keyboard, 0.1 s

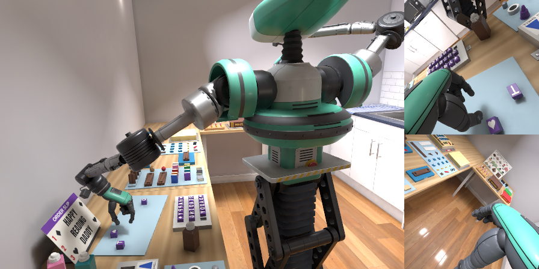R 380 80 1284, 0 100 0, -30 0 95, 96, tips 15 -12 123, 21 106 124, 4 106 125, -13 107 122, -28 104 102. L -322 541 848, 1 100 1, -99 1 -12, 19, tips 15 -23 124, 15 -70 125, 6 -44 74, -10 -41 66, -21 -39 59. Base. Camera 606, -1 25 97, 100 5 0

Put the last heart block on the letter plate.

L> a9 f4 s3 q1
